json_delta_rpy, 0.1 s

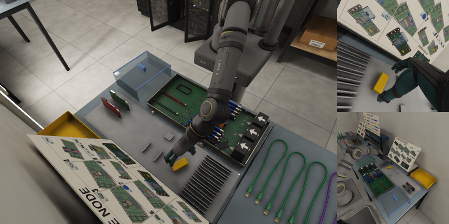R 623 165 67, 0 1 -100, 90 -44 0, 70, tips 13 -2 105, 18 81 106, 3 81 105. Base. Camera 822 309 684, -42 -40 -81, -63 77 -5

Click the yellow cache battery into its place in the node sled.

{"arm": {"position": {"x": -0.5, "y": -0.6, "z": -6.3}}}
